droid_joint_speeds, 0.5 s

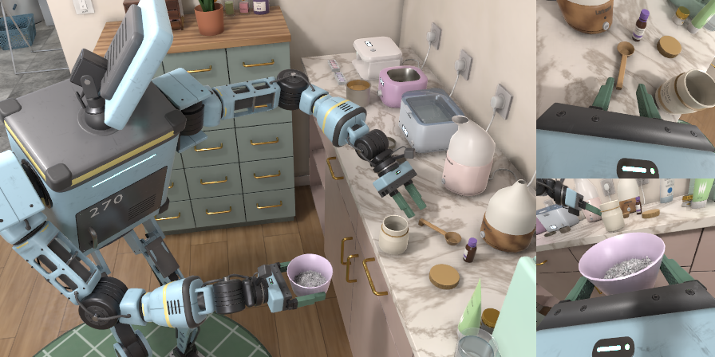R joints 56 -10 -41 73 -120 28 -49, 554 220 858, 43 89 -14, 90 -43 1, 100. L joints 100 78 -86 84 -95 25 4, 621 561 908, 78 -6 -62, -6 -100 1, 40. Torso joints 401. Camera 1103 -377 1792, -60 53 -60, 69 72 -6

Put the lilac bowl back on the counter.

[0.00, 0.00, 0.00, 0.00, 0.00, 0.00, 0.00, 0.14, 0.01, 0.34, 0.11, 0.73, 0.03, 0.17, 0.10, 0.63, 0.000]
